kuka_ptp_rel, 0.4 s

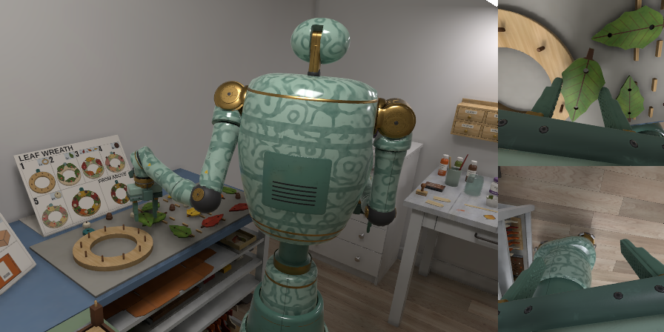R joints 5 3 -12 95 43 -118 52, 362 -196 789, 0 0 -100, 0 -100 0, 110. L joints -30 -1 76 117 82 -132 28, -17 527 884, 0 0 -100, 69 -72 0, 54. Torso joints 428. Base. Camera -1131 -106 1530, 92 22 -33, 25 -97 6

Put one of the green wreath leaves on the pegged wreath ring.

R: PTP_REL {A1 -0.03, A2 -0.05, A3 0.07, A4 0.21, A5 0.08, A6 -0.25, A7 0.07}
L: PTP_REL {A1 -0.90, A2 -3.77, A3 4.61, A4 -2.39, A5 -2.37, A6 5.28, A7 -6.34}
L: GRIP(44.1)
SET_torso({t1 -0.8})
